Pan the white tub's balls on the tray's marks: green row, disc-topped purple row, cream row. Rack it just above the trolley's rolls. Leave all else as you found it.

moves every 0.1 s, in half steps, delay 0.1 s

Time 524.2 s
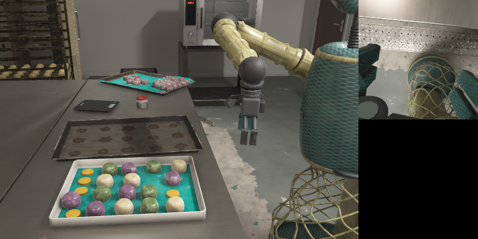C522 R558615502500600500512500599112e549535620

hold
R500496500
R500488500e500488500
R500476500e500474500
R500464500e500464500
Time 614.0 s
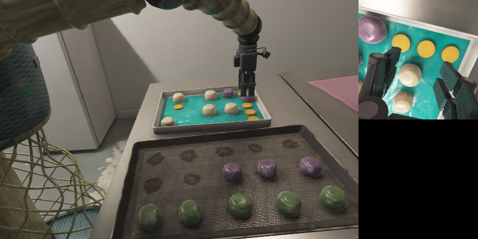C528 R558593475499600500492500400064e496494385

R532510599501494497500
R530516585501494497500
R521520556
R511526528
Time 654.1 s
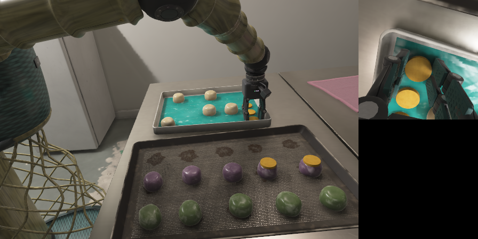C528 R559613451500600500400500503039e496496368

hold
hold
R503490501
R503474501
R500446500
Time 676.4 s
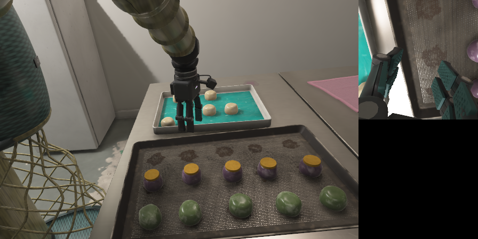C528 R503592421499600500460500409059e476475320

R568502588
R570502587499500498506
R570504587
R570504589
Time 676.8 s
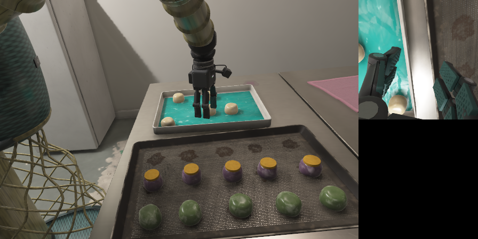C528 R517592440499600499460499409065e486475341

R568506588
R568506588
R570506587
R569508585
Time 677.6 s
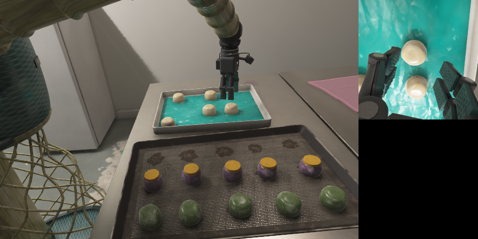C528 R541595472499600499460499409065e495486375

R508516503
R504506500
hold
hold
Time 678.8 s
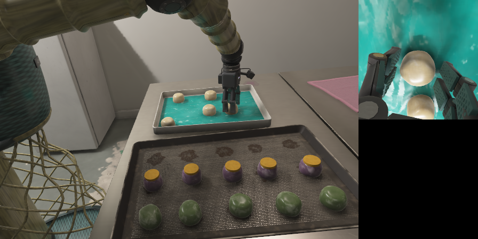C528 R542611472500600500460500409065e496495379

R501510504
R501506502
hold
R501502502500500500485
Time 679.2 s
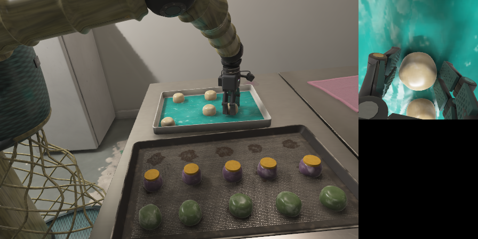C528 R542612472500600500460500409065e496496379

hold
hold
hold
hold
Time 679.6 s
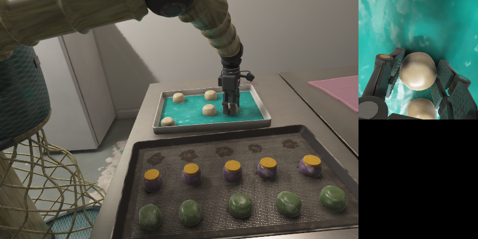C528 R542612473500600500460500409053e496496379

hold
R501490502
R501476502
R504450499
R507432491
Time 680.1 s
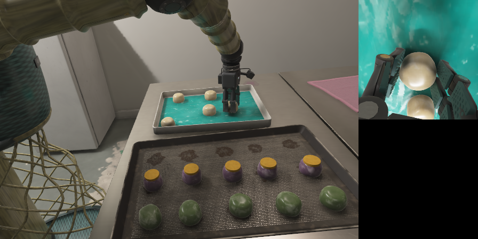C528 R542606472500600500460500409053e496492377

R523436465
R538454436
R548476418
R552490412
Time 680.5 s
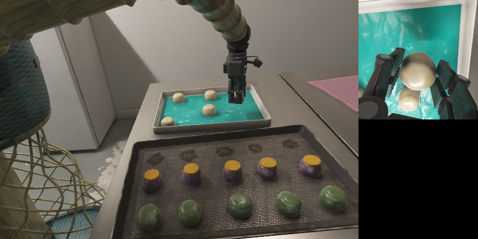C528 R549595460500600500460500409053e494487366

R554498411
R552498412
R551500410
R551502410
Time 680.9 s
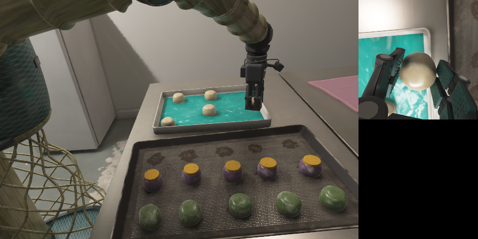C528 R561595440500600500460500408053e493489354

R552506412
R554506411
R552508412
R549514415
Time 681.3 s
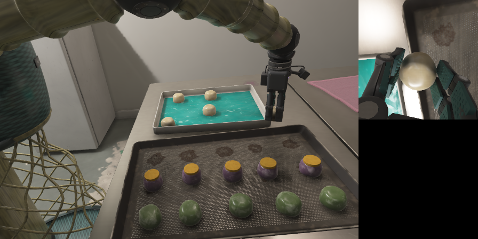C528 R572596420500600500460500408053e491492345

R538540432
R528566455
R514570480
R506556498
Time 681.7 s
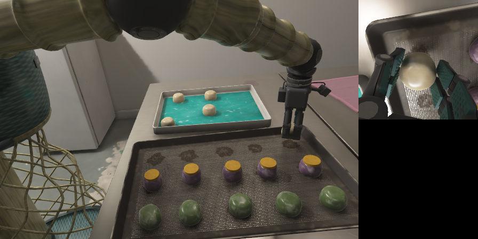C528 R578607409499600500460500409053e491500343

R500536504
R500522504
R501512502
hold
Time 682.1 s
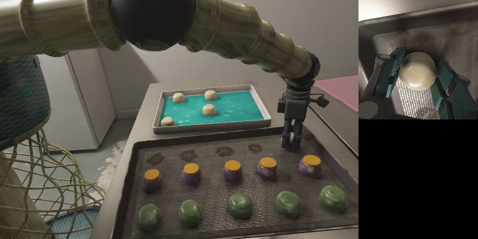C528 R578612409500600500460500409053e492503344

hold
hold
R501502502500500500511
hold
hold
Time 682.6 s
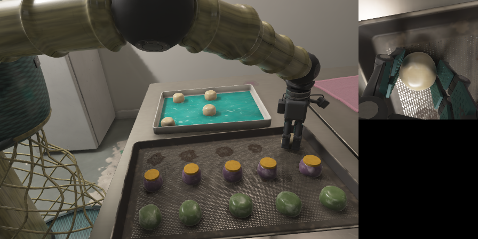C528 R578612409500600500460500409063e492503344

hold
R501494502
R501484502
R500462504
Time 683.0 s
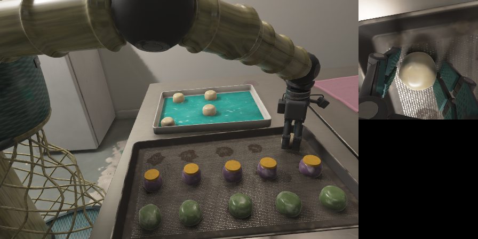C528 R578611409500600500460500409064e491502344

R498440507
R488426520
R469428537
R451446557e494452502
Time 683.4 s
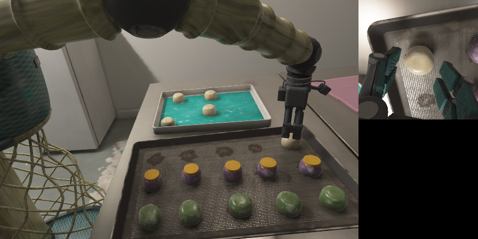C528 R576598412500600500460500409064e490493341

R440474572
R434492581
R433500581
R432498580
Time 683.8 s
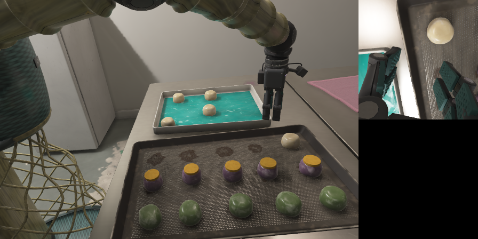C528 R562592427501600500460500408064e490487345

R430498580
R431500582
R431504582
R433504581
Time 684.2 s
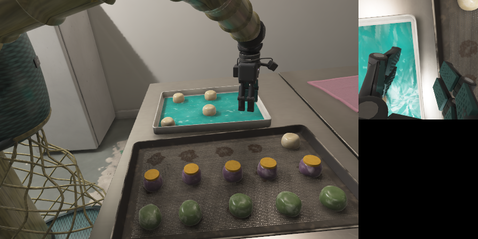C528 R547592444501600500460500409064e491483352

R432504580
R432506580
R432508580
R436510578
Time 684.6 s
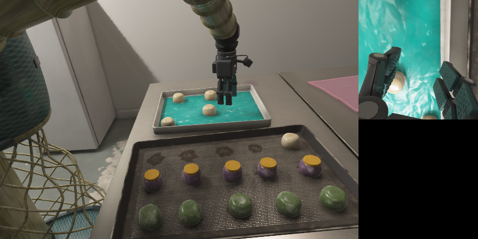C528 R532593461500600500460500409064e492481363

R441512570
R458518552
R477522528
R492520512
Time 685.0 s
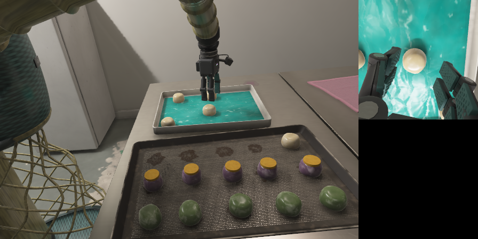C528 R521595473500600500460500409064e494481372

hold
R501504502
hold
hold
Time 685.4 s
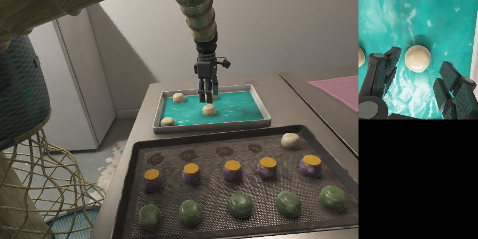C528 R520597474500600500460500409064e494482372

R501512502
R501524502
R501542502
R501554502
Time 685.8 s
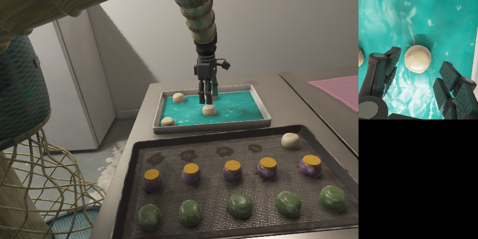C528 R520600474500600500460500409064e494484373

R499554503
R501544502
R501530502
R501520502
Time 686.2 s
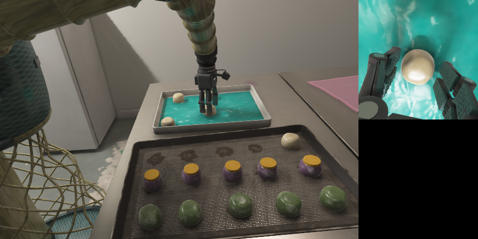C528 R520610474500600500460500409064e495490375

R501512502
hold
hold
R501500502500500500485
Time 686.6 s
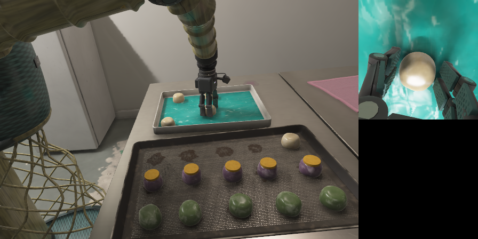C528 R520612474500600500460500409064e496490376

hold
hold
hold
hold
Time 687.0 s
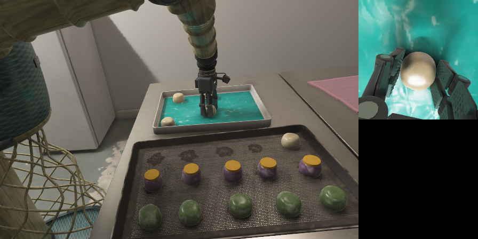C528 R520612474500600500460500409053e496490375

hold
R501492504
R501476502
R502450499
R506432489
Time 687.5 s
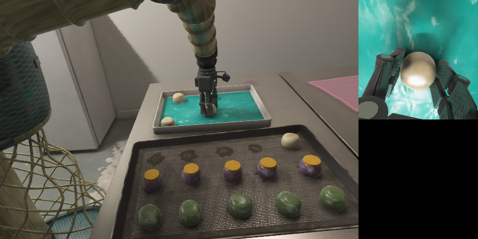C528 R520608474500600500460500409052e495487374

R520436462
R533454434
R541476416
R544490408
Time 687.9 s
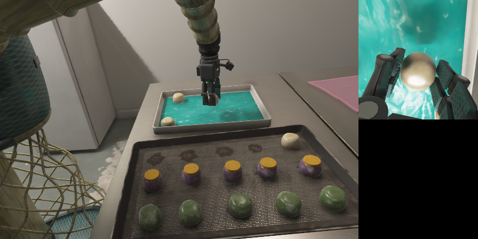C528 R524596463500600500460500408052e492481360

R546496407
R544498408
R544500408
R545502406
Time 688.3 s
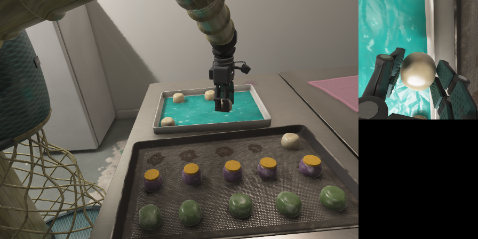C528 R534595443500600500460500408052e489482344

R545506406
R544508408
R545508410
R544514413
